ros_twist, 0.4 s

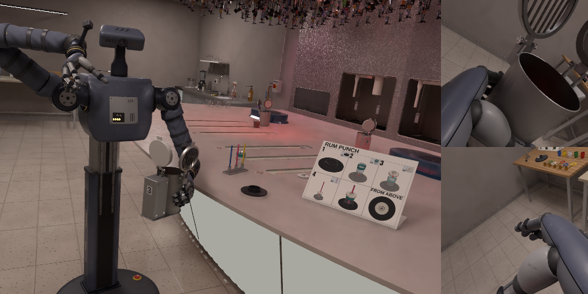R 449 -235 487, 70 43 -56, 48 -87 -7, 96, tips 15 -12 123, 21 106 124, 4 106 125, -13 107 122, -28 104 102. L 535 8 125, 15 -94 -30, -99 -16 0, 79, tips 15 7 123, 20 -86 125, 4 -88 126, -13 -89 122, -28 -87 109. Base. Camera 1555 -571 584, -77 59 -23, 59 80 10

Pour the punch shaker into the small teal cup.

right_twist: {linear: {x: 0.000, y: 0.000, z: 0.000}, angular: {x: 0.00, y: 0.00, z: 0.00}}
right_gripper: {position: 0.096}
right_thumb: {thumb_x: 0.000, thumb_y: 0.000, thumb_z: 0.000}
right_index: {index_x: 0.000, index_y: 0.000, index_z: 0.000}
right_middle: {middle_x: 0.000, middle_y: 0.000, middle_z: 0.000}
right_ring: {ring_x: 0.000, ring_y: 0.000, ring_z: 0.000}
right_little: {little_x: 0.000, little_y: 0.000, little_z: 0.000}
left_twist: {linear: {x: 0.000, y: 0.000, z: 0.000}, angular: {x: 0.00, y: 0.00, z: 0.00}}
left_gripper: {position: 0.064}
left_thumb: {thumb_x: 0.000, thumb_y: 0.000, thumb_z: 0.000}
left_index: {index_x: 0.000, index_y: 0.000, index_z: 0.000}
left_middle: {middle_x: 0.000, middle_y: 0.000, middle_z: 0.000}
left_ring: {ring_x: 0.000, ring_y: 0.000, ring_z: 0.000}
left_little: {little_x: 0.000, little_y: 0.000, little_z: 0.000}
cmd_vel: {linear: {x: -0.299, y: -0.002}, angular: {z: 0.047}}
